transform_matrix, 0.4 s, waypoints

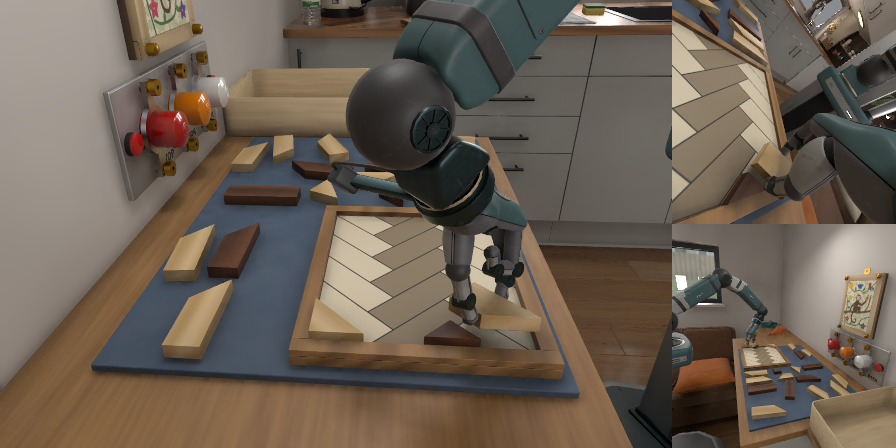R 520 87 67, -6 13 -99, -92 -38 1, 22, tips 15 21 124, 15 71 125, 6 45 64. Base. Camera 773 446 382, -24 -85 -48, -96 28 -2
matrix: 0.377 -0.924 -0.062 0.520 -0.914 -0.382 0.134 0.087 -0.148 0.006 -0.989 0.067; gripper: 0.022; thumb: 0.015 0.021 0.124; index: 0.015 0.071 0.125; middle: 0.006 0.045 0.064
base: 0.000 0.000 0.000

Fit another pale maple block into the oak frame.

matrix: 0.375 -0.925 -0.063 0.521 -0.915 -0.380 0.133 0.088 -0.147 0.008 -0.989 0.053; gripper: 0.007; thumb: 0.016 0.028 0.123; index: 0.016 0.064 0.124
